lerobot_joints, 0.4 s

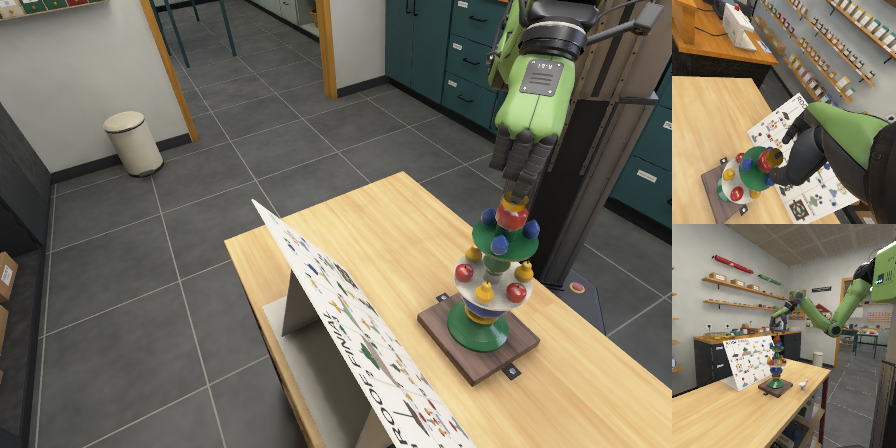R joints 21 7 113 -98 10, 549 -210 1110, -1 -1 -100, 98 -19 0, 28, tips 15 17 125, 15 76 126, 7 44 74, -10 41 66. Torso joints 890. Camera 975 -286 1403, -68 -28 -67, -31 95 -8
{"j1.pos": 21.4, "j2.pos": 7.3, "j3.pos": 112.8, "j4.pos": -98.1, "j5.pos": 10.2, "grip.pos": 29, "thumb_x.pos": 14.9, "thumb_y.pos": 17.2, "thumb_z.pos": 124.5, "index_x.pos": 15.3, "index_y.pos": 75.6, "index_z.pos": 125.7, "middle_x.pos": 6.6, "middle_y.pos": 43.9, "middle_z.pos": 73.7, "ring_x.pos": -10.1, "ring_y.pos": 40.7, "ring_z.pos": 66.3, "t1.pos": 890.1}

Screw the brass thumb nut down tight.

{"j1.pos": 19.7, "j2.pos": 6.4, "j3.pos": 110.0, "j4.pos": -93.0, "j5.pos": 1.6, "grip.pos": 6, "thumb_x.pos": 16.2, "thumb_y.pos": 37.4, "thumb_z.pos": 120.6, "index_x.pos": 17.4, "index_y.pos": 55.3, "index_z.pos": 121.7, "middle_x.pos": 6.6, "middle_y.pos": 43.9, "middle_z.pos": 72.4, "ring_x.pos": -10.1, "ring_y.pos": 40.7, "ring_z.pos": 64.0, "t1.pos": 890.1}
